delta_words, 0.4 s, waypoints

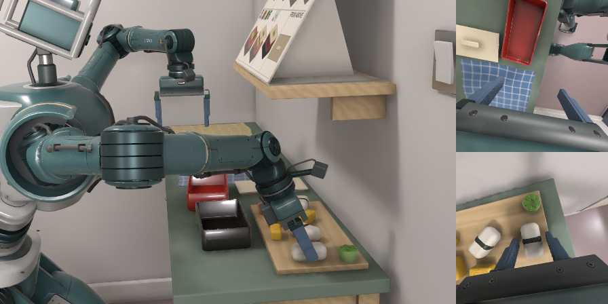R 136 446 1034, 42 91 4, 9 0 -100, 54. L -124 301 1526, 0 100 0, -100 0 -8, 110. Base. Camera 1281, -1 24 97, 100 2 0

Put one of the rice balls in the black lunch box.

R right 1 down 3 tipaway 0 close 3 L right 0 B500500500
